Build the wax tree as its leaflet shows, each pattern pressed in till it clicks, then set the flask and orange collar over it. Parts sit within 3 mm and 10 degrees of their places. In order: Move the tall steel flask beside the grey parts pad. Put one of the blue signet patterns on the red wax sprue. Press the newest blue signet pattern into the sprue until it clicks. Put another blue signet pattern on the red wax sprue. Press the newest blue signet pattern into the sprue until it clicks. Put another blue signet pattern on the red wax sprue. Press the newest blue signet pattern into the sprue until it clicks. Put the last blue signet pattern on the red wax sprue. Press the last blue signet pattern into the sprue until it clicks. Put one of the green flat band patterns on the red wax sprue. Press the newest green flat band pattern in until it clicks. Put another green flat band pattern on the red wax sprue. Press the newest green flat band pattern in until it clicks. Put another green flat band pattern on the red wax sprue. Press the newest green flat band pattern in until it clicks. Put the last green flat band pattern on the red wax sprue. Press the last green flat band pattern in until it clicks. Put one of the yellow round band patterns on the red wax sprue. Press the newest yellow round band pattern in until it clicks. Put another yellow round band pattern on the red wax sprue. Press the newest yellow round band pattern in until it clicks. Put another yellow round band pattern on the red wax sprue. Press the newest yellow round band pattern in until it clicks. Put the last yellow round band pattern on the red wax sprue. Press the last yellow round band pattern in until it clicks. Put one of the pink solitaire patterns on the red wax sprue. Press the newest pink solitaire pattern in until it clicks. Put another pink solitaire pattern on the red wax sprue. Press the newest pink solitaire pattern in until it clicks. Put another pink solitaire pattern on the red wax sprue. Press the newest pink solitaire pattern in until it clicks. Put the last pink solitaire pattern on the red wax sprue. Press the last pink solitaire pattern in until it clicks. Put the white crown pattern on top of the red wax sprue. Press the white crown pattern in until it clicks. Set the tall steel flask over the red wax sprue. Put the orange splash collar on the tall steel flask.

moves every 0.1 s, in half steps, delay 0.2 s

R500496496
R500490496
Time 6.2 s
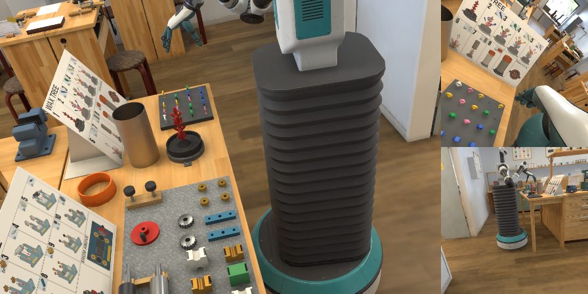C537 R442648591500600500400500498096t515488623i521606624m504606625r487607622l472604602e509644643

R500476498e504476506
R500460498e506458506
R500450498e508448504
R502460496e512454502
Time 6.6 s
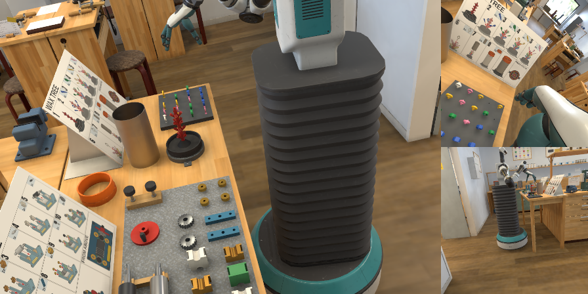C537 R442644592500600500400500498096t515488623i521606624m504606625r487607622l472604602e508640642

R502472496e512464504
hold
hold
hold
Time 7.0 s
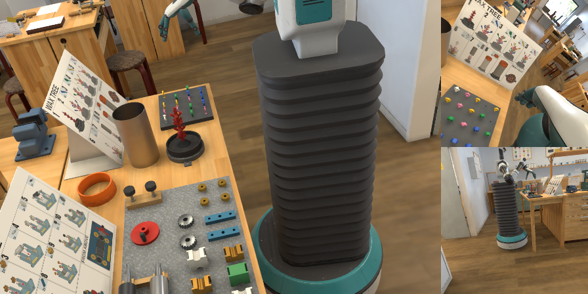C537 R443638591500600500400500498096t515488623i521606624m504606625r487607622l472604602e509634642

hold
hold
hold
B498500505
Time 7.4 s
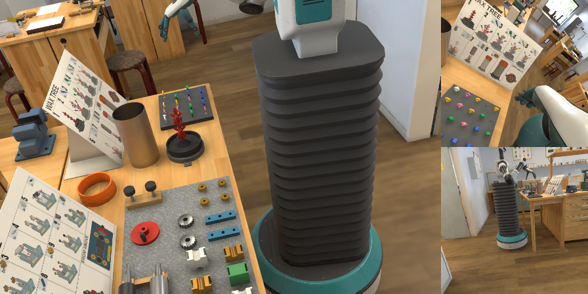C537 R442638592500600500400500498096t515488623i521606624m504606625r487607622l472604602e509634642

B495500516
B491499530
B486499543
B482499555
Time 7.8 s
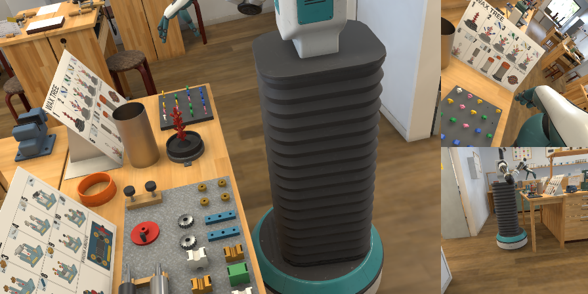C537 R442638588500600500400500495096t515488623i521606624m504606625r487607622l472604602e508634641

B479498564
B477498571
B476498574
B476498575
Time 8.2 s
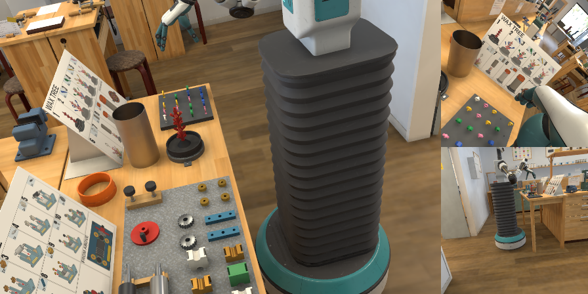C537 R443638572500600500402500478096t515488623i521606624m504606625r487607622l472604602e499634636

B477497573
B479498567
B482498559
B485499548
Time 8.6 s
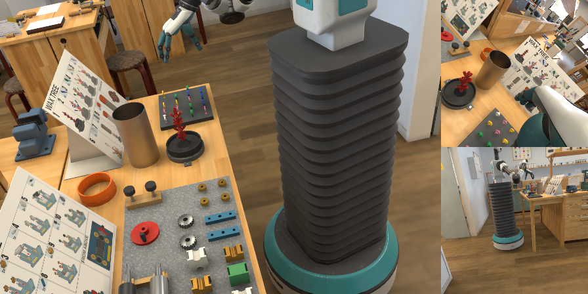C537 R447638552500600500409500458096t515488623i521606624m504606625r487607622l472604602e488634626

B488499536
B493500522
hold
hold
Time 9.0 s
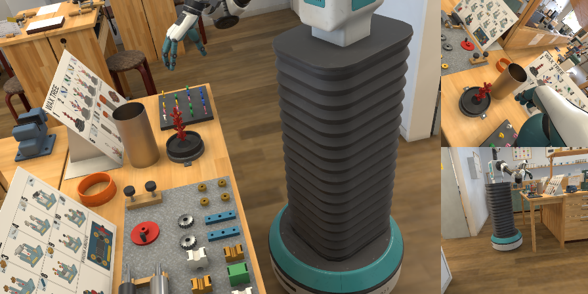C537 R452638540500600500416500446096t515488623i521606624m504606625r487607622l472604602e482634618

hold
hold
hold
hold
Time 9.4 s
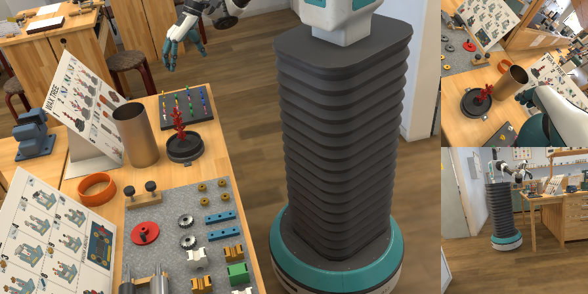C537 R452638539500600500416500446096t515488623i521606624m504606625r487607622l472604602e481634617

hold
hold
R503498495498500499500
R504496490495502497500
R506496487491502495500
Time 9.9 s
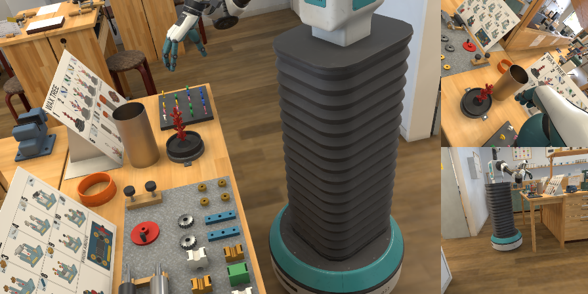C537 R452638540500600500416500446096t515488623i521606624m504606625r487607622l472604602e481634618

R507496485490504494500
R508496484488504493500
R510496480486506492500
R509494477483506489500
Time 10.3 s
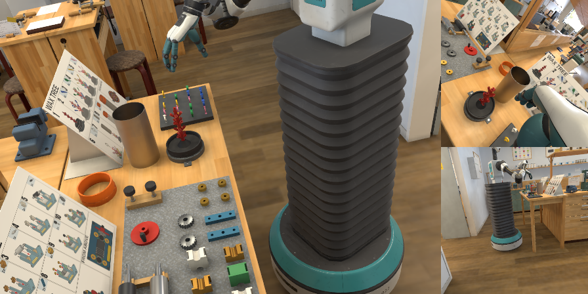C537 R453638538503600495415500447096t515488623i521606624m504606625r487607622l472604602e481634618

R511492474480508487500
R512492472479508485500
R513490471477510481500
R514488469473510479500
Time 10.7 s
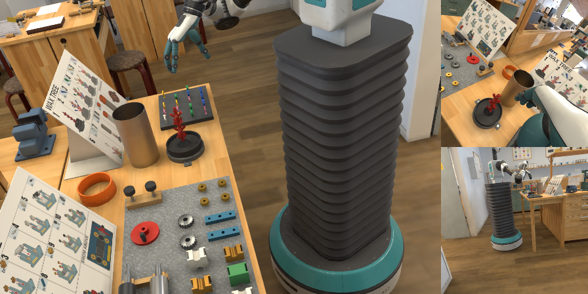C537 R455637533510598482413500451096t515488623i521606624m504606625r487607622l472604602e482634618

R515484467471512478500
R517480466471512475500
R517478466468514471500
R515476465466516467500
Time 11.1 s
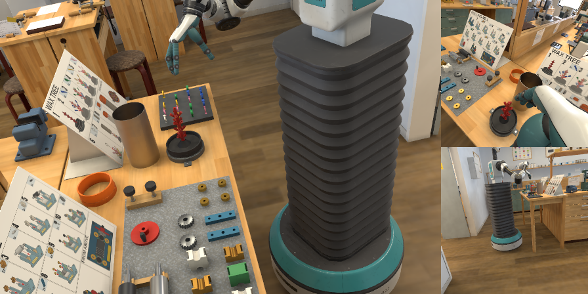C537 R458635526522591464410505457096t515488623i521606624m504606625r487607622l472604602e483635618

R514472466465518465500
R511466467463518461500
R508462468462518458500
R506458471463520454500
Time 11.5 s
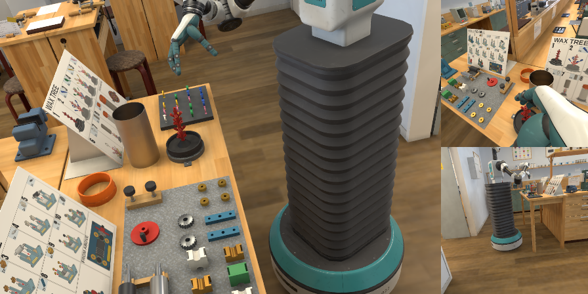C537 R461630519536573441408517465096t515488623i521606624m504606625r487607622l472604602e484636618

R502454473462520448500
R499450476459522444500
R491448480459522442500
R485446486459522437500
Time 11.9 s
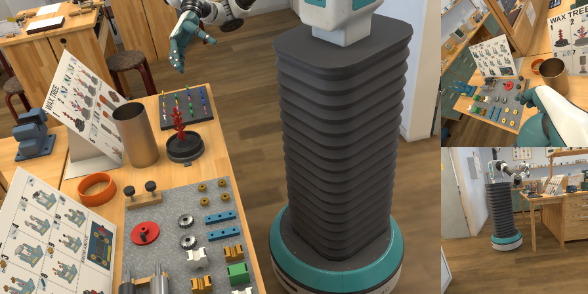C537 R462619512545535418414541470096t515488623i521606624m504606625r487607622l472604602e486638619

R476446490457522433500
R470444496457522429500
R463446503456522426500
R456448510456520423500
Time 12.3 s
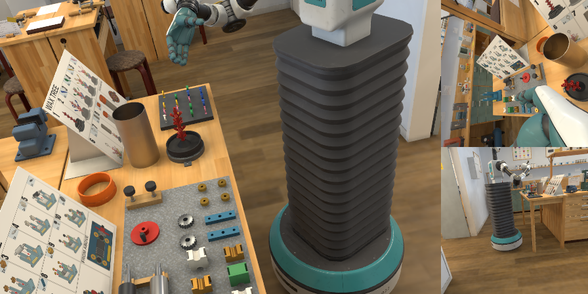C537 R458606509536488407435568466096t515488623i521606624m504606625r487607622l472604602e488639619

R449450518454518418500
R442454525454516415500
R434458530453516412500
R430464537451514411500
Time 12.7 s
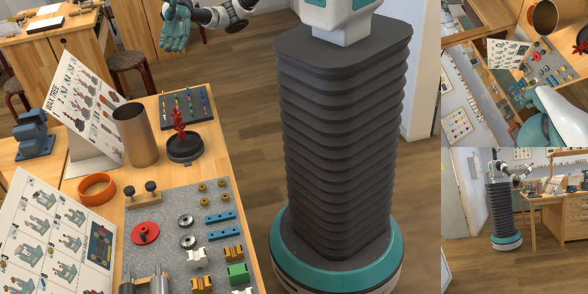C537 R448595512509451413467581451096t515488623i521606624m504606625r487607622l472604602e490640620

R427472542448512409500
R424482547446510408500
R420492549446508405500
R418502553444506404500
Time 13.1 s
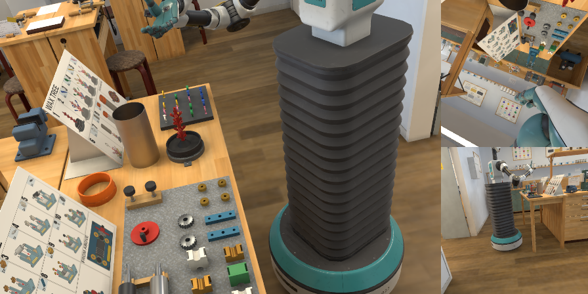C537 R431588521462433436511566425096t515488623i521606624m504606625r487607622l472604602e491640622

R419512556439506404500
R417524559436508402500
R419532558432506401500
R426538555426504403500
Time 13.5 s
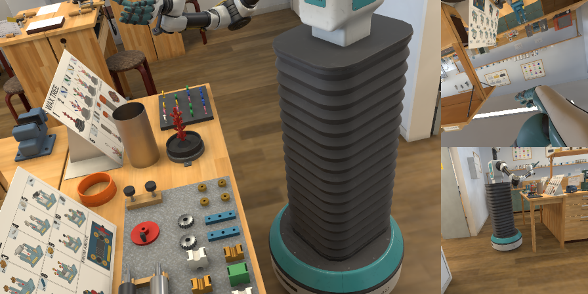C537 R412589533419455463536513407096t515488623i521606624m504606625r487607622l472604602e492639624

R437540546425502409500
R447538533428500415500
R458534519431496425500
R468530506433494433500
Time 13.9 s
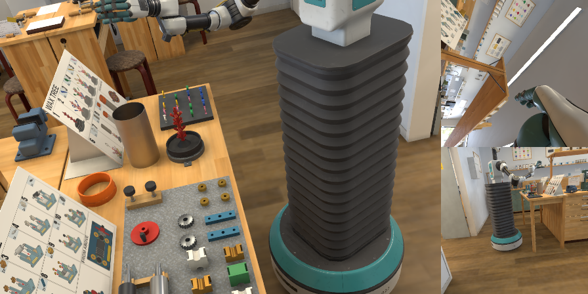C537 R394600547404511475514439422096t515488623i521606624m504606625r487607622l472604602e493640624

R474528496436490437500
R479526489437488438500
R483528482439486439500
R488530478440486437500
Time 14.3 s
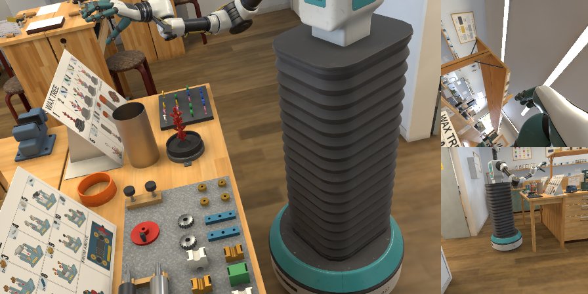C537 R388609549419539456479411459096t515488623i521606624m504606625r487607622l472604602e492642620

R491532473442486438500
R494532468446486439500
R495538459455486439500
R494544445474486444500
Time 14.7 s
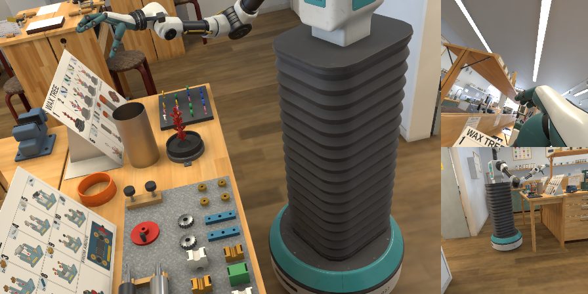C537 R386615544442546433446416490096t515488623i521606624m504606625r487607622l472604602e491644615

R494548433498484457500
R501542426519478474500
R511534425532474487500
R523526425536468494500
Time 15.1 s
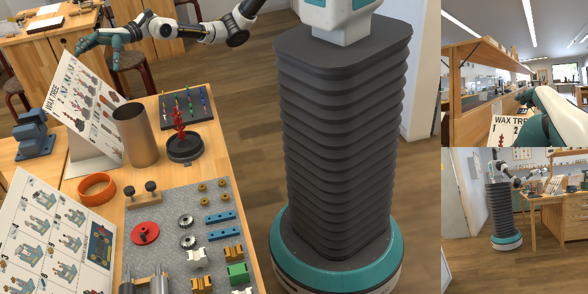C537 R385626531471551419417444495096t515488623i521606624m504606625r487607622l472604602e486647601

R535516425535462500500
R543506426532456506500
R551496425530450509500
R560488426526446511500
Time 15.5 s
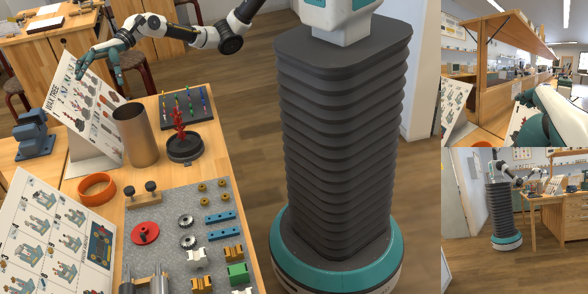C537 R390633517489568427419451467096t515488623i521606624m504606625r487607622l472604602e482646590

R564480431521444515500
R568474436519442519500
R571468443515440521500
R572464448511438523500
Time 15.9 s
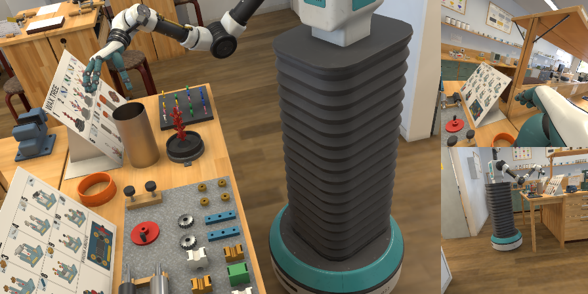C537 R404632501510581443447455428096t515488623i521606624m504606625r487607622l472604602e475640573

R571462457508438526500
R566462465507440528500
R556464474508444529500
R541470483512454526500
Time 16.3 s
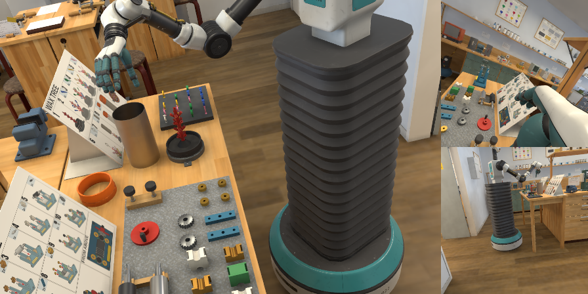C537 R416626492517587454485456411096t515488623i521606624m504606625r487607622l472604602e473634564

R513488498521476520500
R484506514524502510500
R467518522523522505500
R464522527521530501500
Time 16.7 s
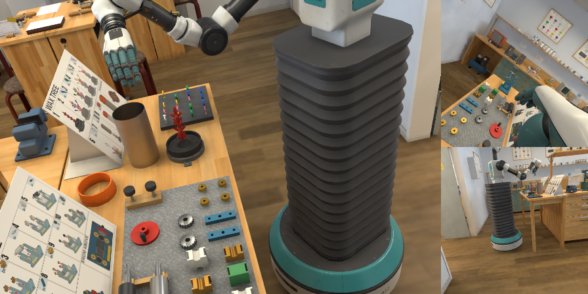C537 R423622489512595470521468408096t515488623i521606624m504606625r487607622l472604602e470626553

R464520527518530502500
R466518528518530502500
R470514526516530501500
R473512525515528502500
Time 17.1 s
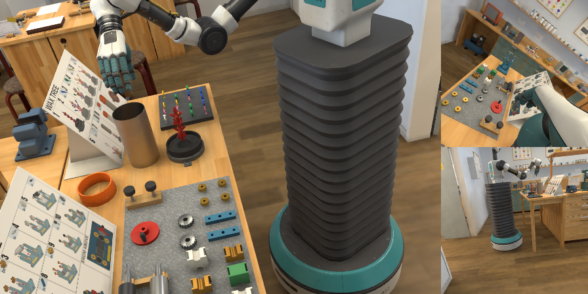C537 R415627496506598481503481402096t515488623i521606624m504606625r487607622l472604602e470626553

R475512525512524503500
R478510524511522502500
R481508523511522502500
R483504520511520502500
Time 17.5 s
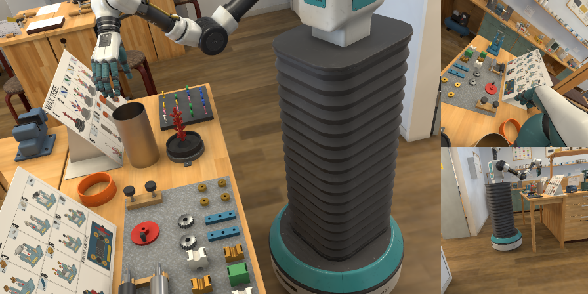C537 R409630501503599490484491402096t515488623i521606624m504606625r487607622l472604602e471627553

R487504518508516502500
R489502517508514502500
R491502515506512501500
R494498510503510502500
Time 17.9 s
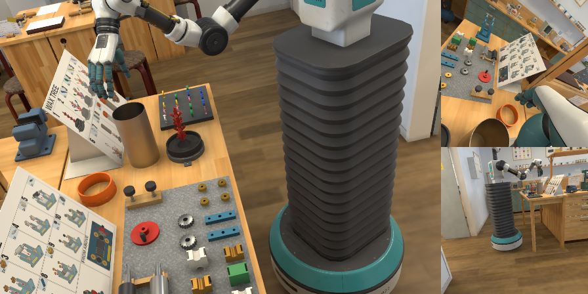C537 R404632506501600496471497404096t515488623i521606624m504606625r487607622l472604602e471628554

R495498509503508502500
R499498506
R501498503502502501500
hold
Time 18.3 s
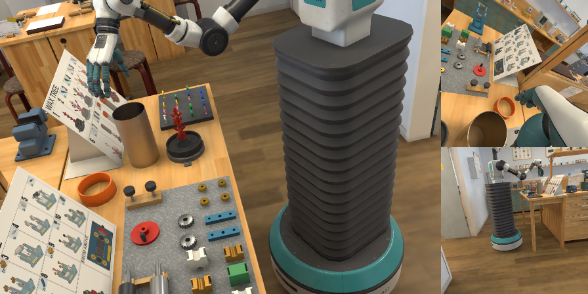C537 R403633509500600499465499406096t515488623i521606624m504606625r487607622l472604602e471628554

hold
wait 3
R506494499
R507492497
R506494499
